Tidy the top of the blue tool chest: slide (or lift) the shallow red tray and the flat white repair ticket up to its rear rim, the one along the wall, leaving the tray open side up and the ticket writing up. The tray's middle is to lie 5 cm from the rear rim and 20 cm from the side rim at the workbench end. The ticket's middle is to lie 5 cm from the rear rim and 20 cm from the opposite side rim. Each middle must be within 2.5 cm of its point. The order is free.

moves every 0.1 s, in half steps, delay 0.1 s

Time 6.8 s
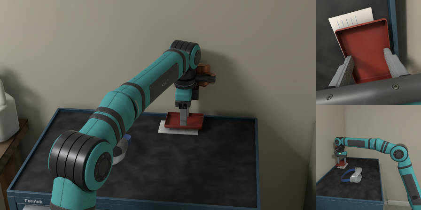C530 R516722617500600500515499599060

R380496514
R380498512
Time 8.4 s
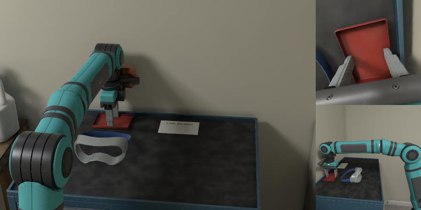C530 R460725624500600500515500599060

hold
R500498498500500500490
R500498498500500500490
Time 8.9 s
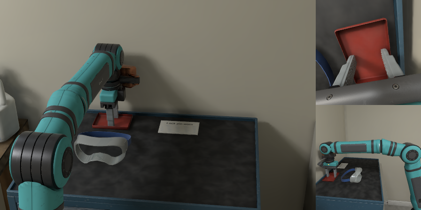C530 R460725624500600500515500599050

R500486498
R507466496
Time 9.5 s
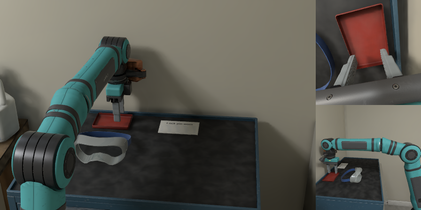C530 R468719622500600500515500599047

R619494474
R619496474
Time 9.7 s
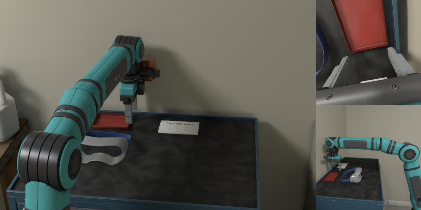C530 R479718620499600500515500599085

R619496474
R619496474
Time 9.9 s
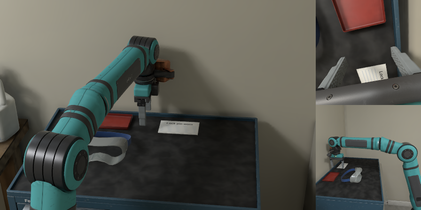C530 R490718618499600500515500599087

R613502476
R602510478
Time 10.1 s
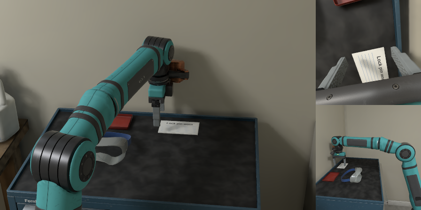C530 R501718616499600500515500599087

R574516484
R545522490
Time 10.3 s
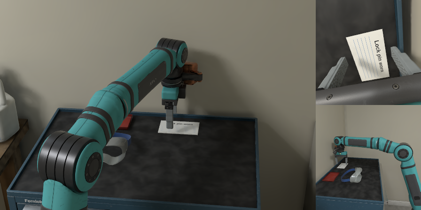C530 R510720614499600500515500599087

R519520494
hold
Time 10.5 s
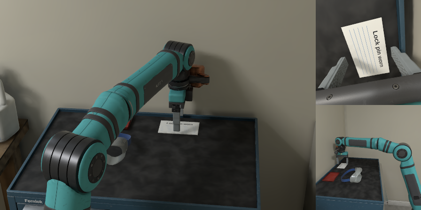C530 R514722613499600500515500599087

hold
hold
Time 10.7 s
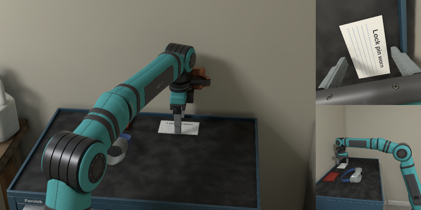C530 R514723613500600500515500599087

R496506499
R496512499
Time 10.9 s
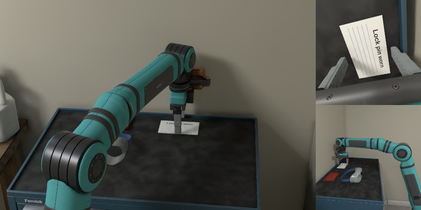C530 R514723613500600500515500599087

R496516499
R498512498
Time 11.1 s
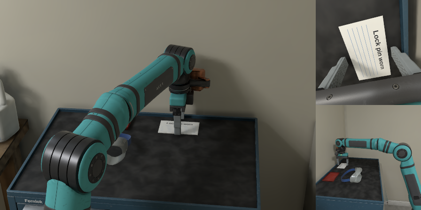C530 R514725613500600500515500599087

R498506498
R498502498
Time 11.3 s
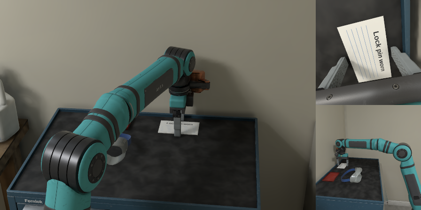C530 R514726613500600500515500599087

hold
R498500498500500500488
hold
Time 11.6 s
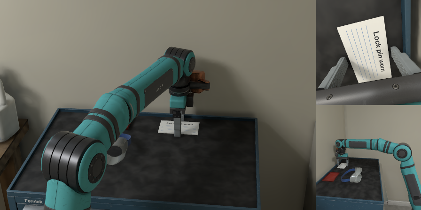C530 R514726613500600500515500599086

hold
hold
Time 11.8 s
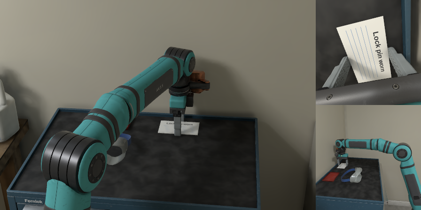C530 R514726613500600500515500599076

R498494500
R498486498
R498482498
hold
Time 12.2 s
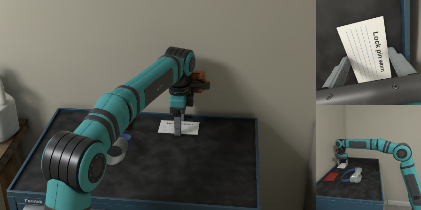C530 R514726614500600500515500599076

hold
hold
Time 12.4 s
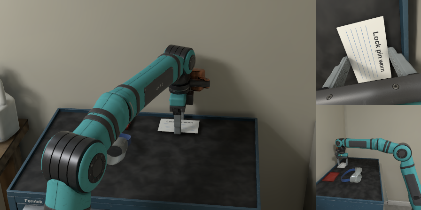C530 R514724613500600500515500599076

hold
hold
R512496499
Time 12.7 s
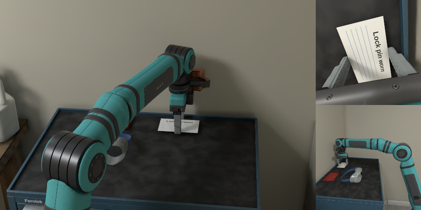C530 R514724613500600500515500599076

R529498500
R543500501
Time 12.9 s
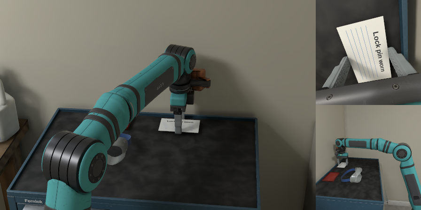C530 R515724614500600500515500599076

R547502502
R537504502
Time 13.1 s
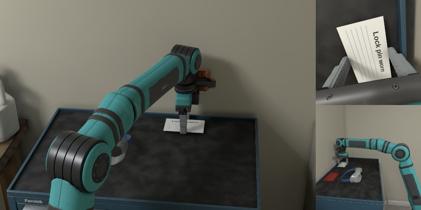C530 R520725614500600500515500599076

R522506499
R510506498
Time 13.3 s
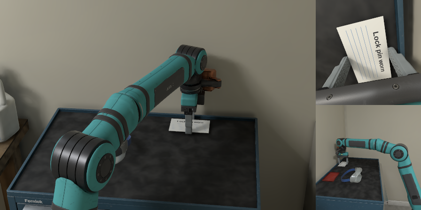C530 R523725614500600500515500599076

R502502498500500498500
R500498498
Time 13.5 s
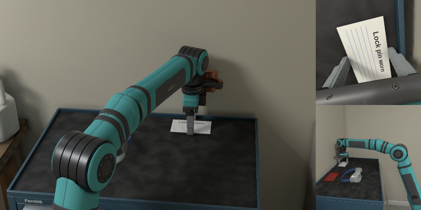C530 R524726614500600500515500599076

hold
hold
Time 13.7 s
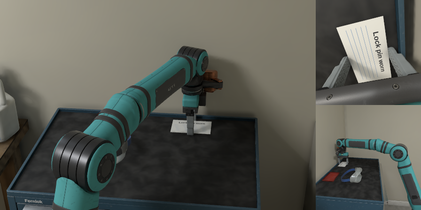C530 R524726614500600500515500599076

R498498498500500500508
hold
hold
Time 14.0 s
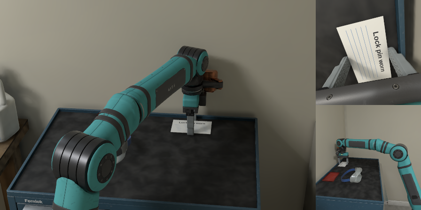C530 R524726614500600500515500599079

hold
R498494498
R498476498
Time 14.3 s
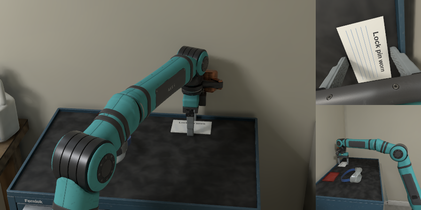C530 R524726614500600500515500599084

R497452495
R497422486
